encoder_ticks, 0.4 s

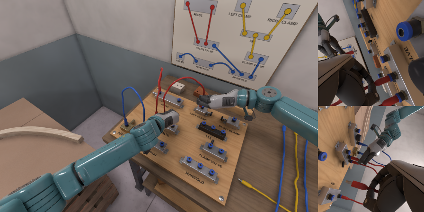R joints 26 58 -29 90 135 -43 -148, 543 -285 161, 85 30 -42, -26 95 16, 0, tips 17 40 106, 19 56 106, 6 45 63. L joints 48 2 -72 80 -6 -36 -20, 549 -136 100, 89 -1 -47, 0 100 -2, 0, tips 18 -39 105, 19 -51 107, 7 -45 62. Torso joints 347. Base. Head -13 46. Camera 131 -17 584, 68 -15 -72, -22 -98 0
2345,2712,1719,3070,3584,1560,361,0,17,40,106,19,56,106,6,45,63,2594,2070,1230,2955,1976,1636,1820,0,18,-39,105,19,-51,107,7,-45,62,347,0,0,2048,1905,2570

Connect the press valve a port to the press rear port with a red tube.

2344,2714,1720,3074,3585,1561,362,0,22,63,89,23,37,93,6,45,63,2593,2072,1233,2969,1972,1623,1821,0,21,-62,89,24,-30,90,7,-45,62,346,0,0,2048,1906,2570
